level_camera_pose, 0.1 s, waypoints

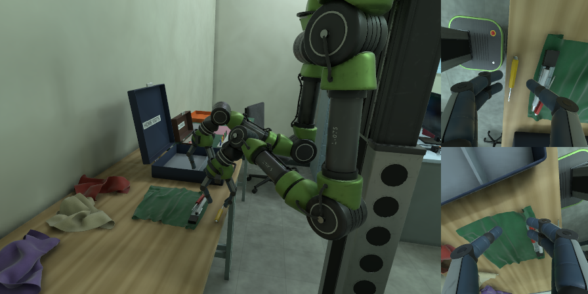R -62 423 1028, -4 99 -9, 91 0 -42, 40, tips 0 -29 146, 12 28 147, -12 28 147. L 14 464 834, 0 100 1, -99 0 17, 39, tips 0 29 145, 12 -27 146, -12 -27 146. Base. Camera 1356, 1 31 95, 100 -5 0
R484606507496599491591500458040t500500500i500500500m500500500 L503616458500600501401500517039t500500500i500500500m500500500 B500500500

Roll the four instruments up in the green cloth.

R484606507496599491591500459041i500500499 L504617459500600500401500517031t500496500i500505500m500504500
